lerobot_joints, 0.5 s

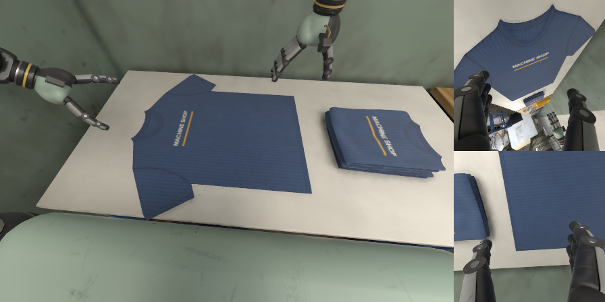R joints 135 18 -129 82 -75 45 55, 586 -168 1066, 0 0 -100, 0 100 0, 126, tips 0 -75 145, 23 74 147, 0 74 147, -23 74 147. L joints 53 89 -37 101 -77 35 -86, 482 408 1000, 28 -62 -73, 89 -13 45, 126, tips 0 76 145, 23 -74 147, 0 -74 147, -23 -74 147. Torso joints 644. Base. Head 5 58. Camera 123 8 1355, 52 4 -85, 9 -100 0
{"right_j1.pos": 135.4, "right_j2.pos": 17.7, "right_j3.pos": -129.5, "right_j4.pos": 82.3, "right_j5.pos": -74.7, "right_j6.pos": 45.1, "right_j7.pos": 55.4, "right_grip.pos": 100, "right_thumb_x.pos": 0.0, "right_thumb_y.pos": -75.3, "right_thumb_z.pos": 145.1, "right_index_x.pos": 23.0, "right_index_y.pos": 73.6, "right_index_z.pos": 146.7, "right_middle_x.pos": 0.0, "right_middle_y.pos": 73.6, "right_middle_z.pos": 146.7, "right_ring_x.pos": -23.0, "right_ring_y.pos": 73.6, "right_ring_z.pos": 146.7, "left_j1.pos": 53.0, "left_j2.pos": 88.6, "left_j3.pos": -36.9, "left_j4.pos": 100.8, "left_j5.pos": -76.9, "left_j6.pos": 35.5, "left_j7.pos": -85.5, "left_grip.pos": 100, "left_thumb_x.pos": 0.0, "left_thumb_y.pos": 75.7, "left_thumb_z.pos": 144.9, "left_index_x.pos": 23.0, "left_index_y.pos": -74.1, "left_index_z.pos": 146.5, "left_middle_x.pos": 0.0, "left_middle_y.pos": -74.1, "left_middle_z.pos": 146.5, "left_ring_x.pos": -23.0, "left_ring_y.pos": -74.1, "left_ring_z.pos": 146.5, "t1.pos": 643.5, "forward.pos": 0.0, "left.pos": 0.0, "turn_left.pos": 0.0, "pan.pos": 5.0, "tilt.pos": 58.1}

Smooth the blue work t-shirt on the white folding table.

{"right_j1.pos": 135.4, "right_j2.pos": 17.8, "right_j3.pos": -129.4, "right_j4.pos": 82.4, "right_j5.pos": -74.7, "right_j6.pos": 45.0, "right_j7.pos": 55.5, "right_grip.pos": 100, "right_thumb_x.pos": 0.0, "right_thumb_y.pos": -75.3, "right_thumb_z.pos": 145.1, "right_index_x.pos": 23.0, "right_index_y.pos": 73.6, "right_index_z.pos": 146.8, "right_middle_x.pos": 0.0, "right_middle_y.pos": 73.6, "right_middle_z.pos": 146.8, "right_ring_x.pos": -23.0, "right_ring_y.pos": 73.6, "right_ring_z.pos": 146.8, "left_j1.pos": 80.3, "left_j2.pos": 75.1, "left_j3.pos": -67.4, "left_j4.pos": 97.7, "left_j5.pos": -77.9, "left_j6.pos": 34.1, "left_j7.pos": -74.8, "left_grip.pos": 100, "left_thumb_x.pos": 0.0, "left_thumb_y.pos": 75.7, "left_thumb_z.pos": 144.9, "left_index_x.pos": 23.0, "left_index_y.pos": -74.1, "left_index_z.pos": 146.5, "left_middle_x.pos": 0.0, "left_middle_y.pos": -74.1, "left_middle_z.pos": 146.5, "left_ring_x.pos": -23.0, "left_ring_y.pos": -74.1, "left_ring_z.pos": 146.5, "t1.pos": 644.1, "forward.pos": 0.0, "left.pos": 0.0, "turn_left.pos": 0.0, "pan.pos": 4.9, "tilt.pos": 58.1}
